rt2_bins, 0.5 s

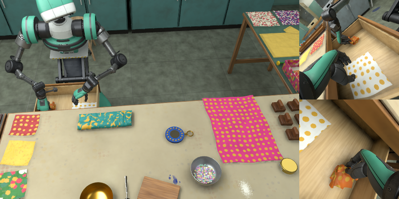R 432 -141 727, -41 0 -91, 91 0 -41, 0, tips 13 39 124, 22 48 125, 4 49 125, -13 47 122, -28 49 110. L 459 104 829, -1 0 -100, 1 100 0, 40, tips 15 -19 124, 21 -74 125, 4 -75 125, -13 -75 121, -27 -77 110. Base. Camera 1759 421 2270, -66 8 -75, 10 99 1

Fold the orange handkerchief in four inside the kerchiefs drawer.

0 135 128 127 127 116 129 254 128 128 128 128 128 128 128 128 128 128 128 128 128 128 128 128 128 128 128 128 128 148 128 128 128 128 128 128 128 128 128 128 128 128 128 128 128 128 128 128
